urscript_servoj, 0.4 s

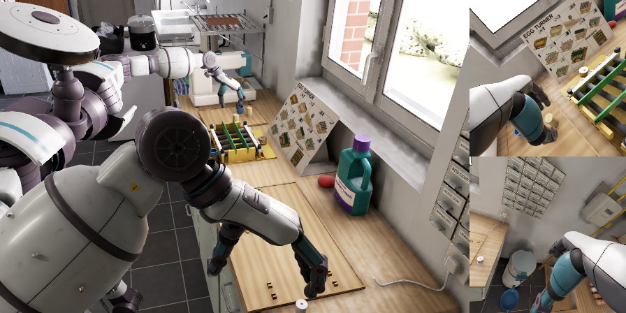R joints 98 72 -45 112 78 -95 34, 622 -423 478, 0 0 -100, 100 0 0, 119, tips 21 -14 152, 30 130 154, 6 130 155. L joints 126 114 -109 75 103 -54 -33, 329 958 126, -1 -2 -100, -98 -20 1, 54, tips 21 -21 153, 30 -95 155, 5 -95 154. Torso joints 518. Base. Camera 644 -823 922, -14 84 -52, 99 17 1
servoj([1.7042, 1.2600, -0.7816, 1.9475, 1.3637, -1.6507, 0.5866]) # right
rq_move(0) # right
set_thumb([0.021, -0.014, 0.152]) # right
set_index([0.030, 0.130, 0.154]) # right
set_middle([0.006, 0.130, 0.155]) # right
servoj([2.1943, 1.9978, -1.9049, 1.3125, 1.7935, -0.9475, -0.5707]) # left
rq_move(140) # left
set_thumb([0.021, -0.021, 0.153]) # left
set_index([0.030, -0.095, 0.155]) # left
set_middle([0.005, -0.095, 0.154]) # left
set_torso([0.518])
set_base([0.000, 0.000, 0.0000])

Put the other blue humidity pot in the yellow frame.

servoj([1.7044, 1.2590, -0.7819, 1.9470, 1.3631, -1.6514, 0.5867]) # right
set_thumb([0.021, -0.013, 0.152]) # right
servoj([2.1271, 1.9257, -1.9083, 1.1957, 1.6895, -0.8200, -0.2703]) # left
set_thumb([0.021, -0.020, 0.153]) # left
